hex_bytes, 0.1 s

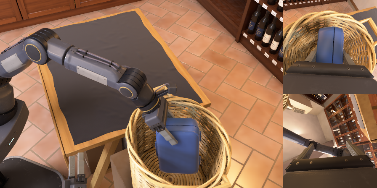R -233 957 532, -6 -41 91, -44 83 34, 110. L 108 786 532, 59 78 -23, -15 -17 -97, 74. Camera 1067, 0 75 66, 100 0 0

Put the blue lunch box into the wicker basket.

8008008008008008000007927F88D38137AF8026AA
